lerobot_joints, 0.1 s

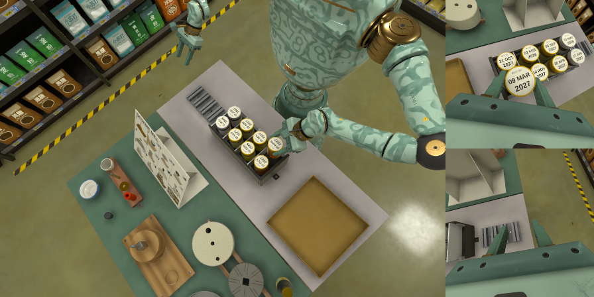R joints 34 86 -60 132 44 -58 -96, 410 -366 217, 64 0 -77, 1 -100 0, 50. L joints 95 62 -124 136 41 -52 -98, 395 182 217, 52 -36 -78, -55 -83 1, 55. Torso joints 430. Base. Camera 656 395 1173, -11 -33 -94, -76 64 -13
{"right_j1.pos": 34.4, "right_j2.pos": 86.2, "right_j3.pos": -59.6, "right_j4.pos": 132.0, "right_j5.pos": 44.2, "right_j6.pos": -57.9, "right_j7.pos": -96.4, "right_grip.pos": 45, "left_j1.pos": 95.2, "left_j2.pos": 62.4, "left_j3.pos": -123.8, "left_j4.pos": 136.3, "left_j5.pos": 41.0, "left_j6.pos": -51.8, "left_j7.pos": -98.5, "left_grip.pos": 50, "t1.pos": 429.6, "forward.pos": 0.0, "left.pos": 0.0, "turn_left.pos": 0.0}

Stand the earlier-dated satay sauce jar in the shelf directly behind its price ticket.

{"right_j1.pos": 34.4, "right_j2.pos": 86.2, "right_j3.pos": -59.6, "right_j4.pos": 132.0, "right_j5.pos": 44.1, "right_j6.pos": -57.9, "right_j7.pos": -96.4, "right_grip.pos": 45, "left_j1.pos": 91.5, "left_j2.pos": 60.9, "left_j3.pos": -123.5, "left_j4.pos": 133.2, "left_j5.pos": 36.6, "left_j6.pos": -50.0, "left_j7.pos": -97.9, "left_grip.pos": 43, "t1.pos": 429.7, "forward.pos": 0.1, "left.pos": 0.0, "turn_left.pos": 0.0}
